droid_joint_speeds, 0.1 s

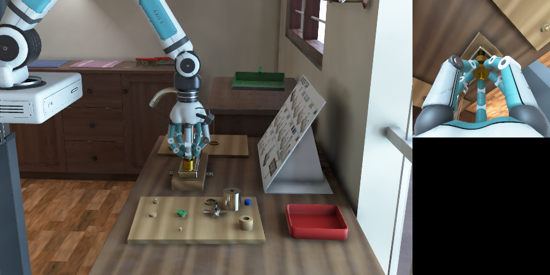R joints -6 32 117 0 31 -161, 518 53 903, 0 0 -100, -98 21 0, 27, tips 0 -21 146, 21 -7 146, 13 17 146, -13 18 145, -21 -6 146. Torso joints 736. Base. Camera 678 -1242 1352, -8 95 -30, 100 8 0

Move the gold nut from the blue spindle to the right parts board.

[0.01, -0.04, 0.01, 0.00, 0.02, -0.01, 0.93, 0.000, 0.026, -0.012, -0.031, 0.014, -0.017, -0.013, -0.020, -0.015, 0.019, -0.027, -0.015, 0.025, 0.004, -0.019, 0.001, 0.000, 0.000, 0.00]
